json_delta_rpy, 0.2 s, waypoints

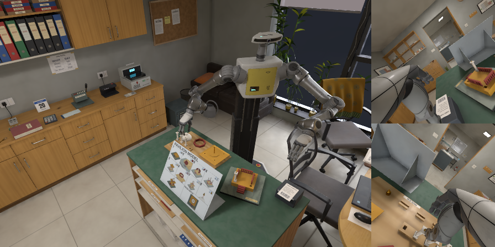R 272 -590 167, 1 0 -100, 61 -79 0, 40, tips 14 23 134, 26 79 135, 7 79 135, -11 43 71. L 696 29 232, 28 -31 -91, -62 67 -42, 104, tips 9 10 133, 25 -112 135, 6 -113 135, -11 -113 131. Base. Camera 1665 -642 1183, -83 3 -56, 7 100 -5

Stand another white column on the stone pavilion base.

{"right": {"position": {"x": -14.7, "y": -2.7, "z": -23.8}, "rotation": {"roll": -0.8, "pitch": -0.1, "yaw": 1.0}, "grip": 0.39, "thumb": {"thumb_x": 0.2, "thumb_y": 0.4, "thumb_z": 0.2}, "index": {"index_x": -0.1, "index_y": 0.5, "index_z": -0.1}, "middle": {"middle_x": -0.9, "middle_y": 0.1, "middle_z": -1.3}, "ring": {"ring_x": 0.0, "ring_y": 0.0, "ring_z": -0.2}}, "left": {"position": {"x": 0.3, "y": -0.2, "z": -0.2}, "thumb": {"thumb_x": 0.0, "thumb_y": -0.1, "thumb_z": 0.0}, "index": {"index_x": 0.1, "index_y": -0.1, "index_z": 0.0}, "middle": {"middle_x": 0.0, "middle_y": 0.1, "middle_z": 0.0}}, "base": {"forward": 1.0, "left": -0.1, "turn_left": 0.0}}
